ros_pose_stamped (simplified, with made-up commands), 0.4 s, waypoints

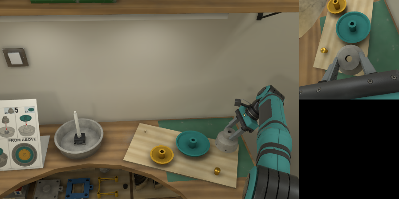R 618 82 133, -21 50 -84, 92 38 0, 51. Camera -332 165 1034, 74 22 -64, 31 -95 3
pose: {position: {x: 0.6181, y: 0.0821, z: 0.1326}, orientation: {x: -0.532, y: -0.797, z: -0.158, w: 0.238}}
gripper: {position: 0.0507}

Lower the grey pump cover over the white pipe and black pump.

pose: {position: {x: 0.5967, y: 0.1632, z: 0.2782}, orientation: {x: -0.531, y: -0.797, z: -0.159, w: 0.238}}
gripper: {position: 0.0407}
